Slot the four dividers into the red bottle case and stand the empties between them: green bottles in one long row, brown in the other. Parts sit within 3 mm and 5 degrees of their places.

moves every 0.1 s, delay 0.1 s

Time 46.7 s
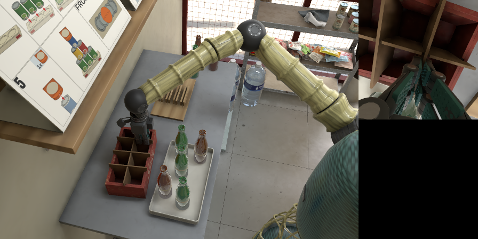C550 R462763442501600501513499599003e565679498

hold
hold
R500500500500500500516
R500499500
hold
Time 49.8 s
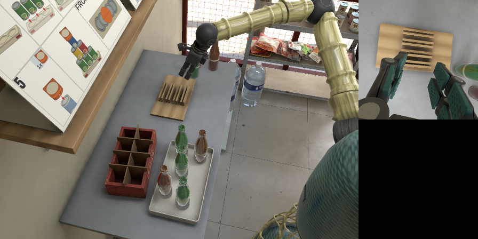C550 R512738524469593519544496590048e648684545

R527491546503506505500e540525511
R527492545503505505500e539528510
R527492545503505506500
R527491545503506506500
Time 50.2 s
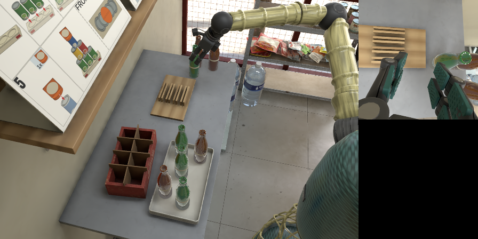C550 R524735544463589525551497586048e666696549

R527491545503506505500
R527492545503505505500
R527494545503505505500
R525496542503505505500
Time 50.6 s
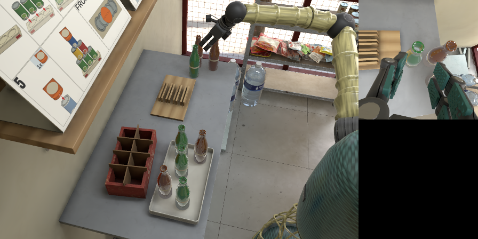C550 R536731564457585531558499582048e679711551

R522498537503505504500
R516500526502504503500e511527501
R510499516502503502500
R505500507
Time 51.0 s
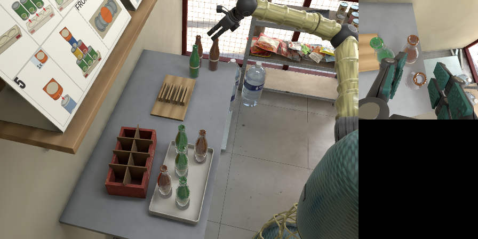C550 R545731579454582536562501578048e685722551

hold
hold
hold
R499498496500500500500
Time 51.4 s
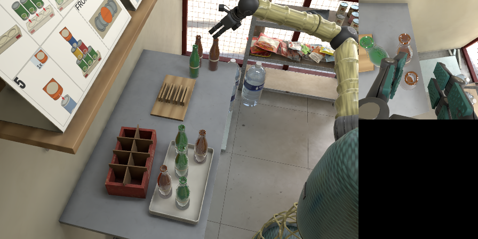C550 R546731581455581537563500578048e685722551

R499498497
R498503498
R497512498
R497519499
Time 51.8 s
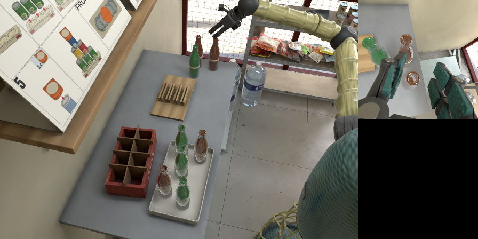C550 R545732580455581537563500578048e685722551

R499520501
R501518502
R501513502
R501508502500500500460
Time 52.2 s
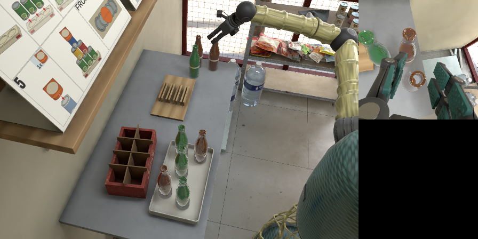C550 R544739579455581537563500578048e687725551

R501505502500500500460
R500502499500500500460
R500500498500500500473
hold
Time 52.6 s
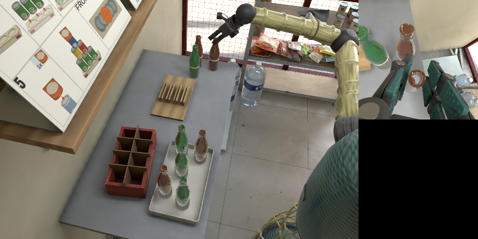C550 R545741580454581537563500578027e687725551

R499500498
hold
hold
hold
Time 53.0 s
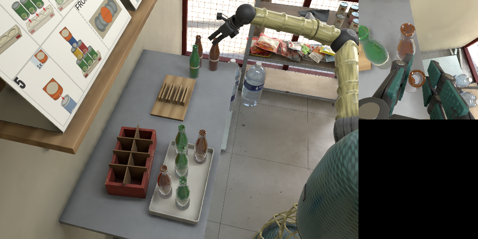C550 R545741580455581538563499578027e687725551

R500490499
R500478498
R498466494500499500500
R496463487
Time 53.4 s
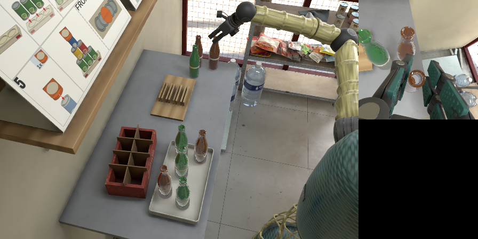C550 R545736580455581536563500578027e685722551

R491470472500498500500
R486479458501497500500
R482486450501496500500
R479490446500495500500
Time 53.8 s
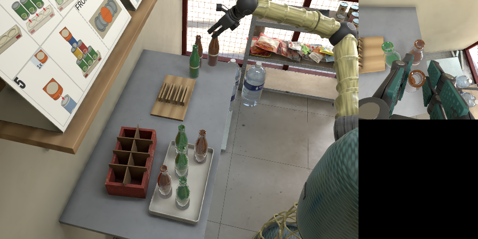C550 R540725568453581535560500580027e680712551

R477491446500495500500
R476492446500495500500
R476492448500495500500
R476493451500495500500
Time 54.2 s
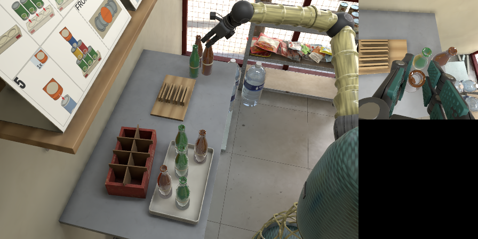C550 R530721545451581532554500584027e671699550

R475493454500495500500
R475494456500495501500e475478494
R475494459500495501500e473478493
R475495460499495500500e470475491
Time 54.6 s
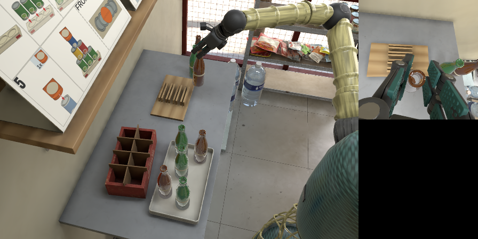C550 R519718523449581529548499587027e659687547

R472493455499495500500e467472488
R471491452500495500500e466472486
R471491451500495500500e465473484
R470492453500495501500e464476483
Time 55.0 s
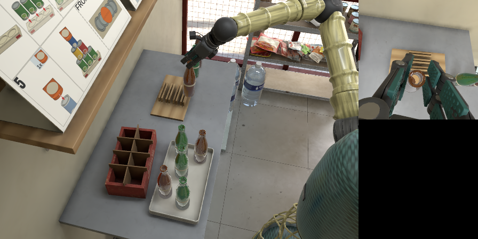C550 R506716504447581524542500591027e643675540

R471493457500495501500e464478482
R471493458500495500500e463479480
R470491455500496500500e463480479
R470491453500495501500e462481477
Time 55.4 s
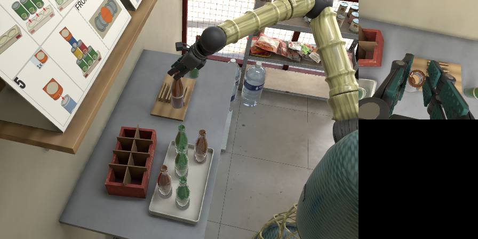C550 R493713485446582521536500593027e626665531

R470492455500495501500e463483476
R470492456500495500500e463485475
R469493456500495501500e463487473
R469492455500495501500e464488472
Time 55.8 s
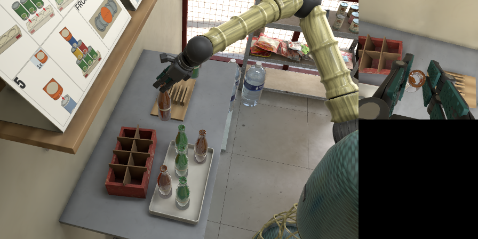C550 R479709465444581517529500596027e610658520

R471494455500496500500e464491472
R470496455500496501500e464493471
R470499456500495501500e465495471
R470498455500495501500e466497470
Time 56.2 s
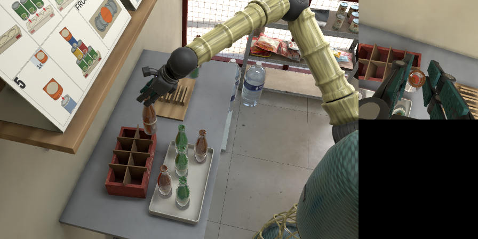C550 R466708445443581513523500597027e593655507

R471498455500495501500e466498468
R471499455500495500500e467499467
R470499455500495501500e467501466
R471501456500496501500e468504467
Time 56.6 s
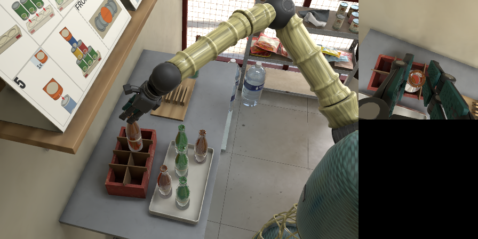C550 R453708425443582509515500599027e578654493

R475503459500496501500e471505469
R478504464500496501500e476505473
R484503474500497501500e483504479
R490502484e489503487
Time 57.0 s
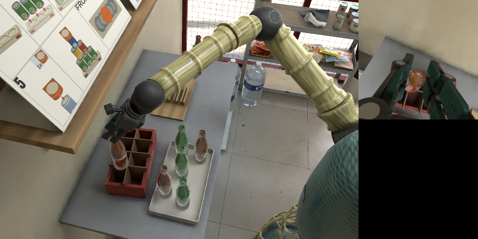C550 R442710408442581506510500600027e567657480

R496500493
R500498498500499500500
R501498500
hold
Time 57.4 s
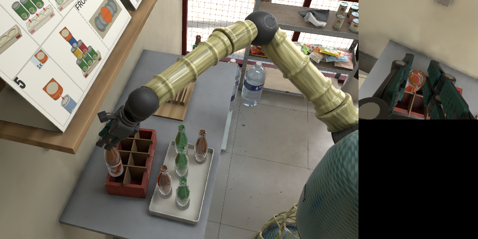C550 R440710405442581505508500600027e566657479

hold
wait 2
R501499501
hold
hold
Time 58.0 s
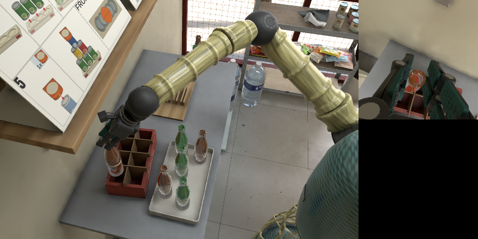C550 R440710405442581505508500600027e566657479

hold
R501503500
R501508500
R501511500
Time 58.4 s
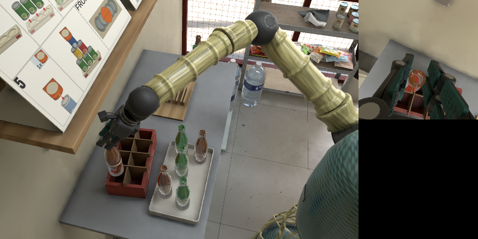C550 R440711405442581505508500600027e566657479

R501512500
R501517500e496507502
R501524499e495509503
R500532499e494510503
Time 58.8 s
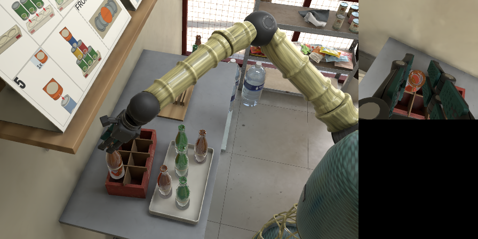C550 R440718405442581505508500600027e565660480

R500535500e493511502
R501533500e493511502
R501528499e494509501
R501520500e495507500
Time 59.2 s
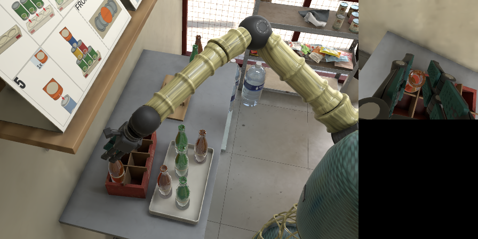C550 R440733405442581505508500600027e562664481

R501511500
R501504499
R501501499500500500515
R501499499
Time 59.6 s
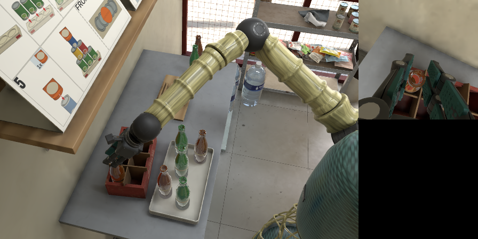C550 R440738405441581505508500600027e561665481

R500498500
hold
hold
hold
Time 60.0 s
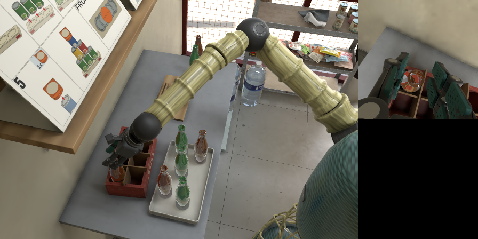C550 R440738405442581505508500600042e561665481

R501491500
R502483499
R507477498e507491502
R514477497500500500504e510490505
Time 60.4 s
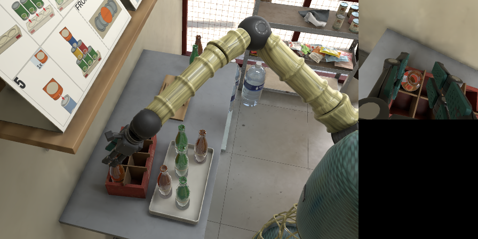C550 R441731405441581505508500600042e563663481

R526486496e515487508
R538495493500499500504e518486510
R544500491e520486512
R546502491500499500500e520486511
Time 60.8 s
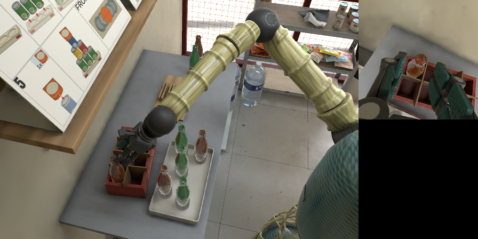C550 R456728402441581504507500600048e571657486

R547504491500499499500e519487511
R546504491500498499500e518488509
R541503492e516490508
R535503493e513492506
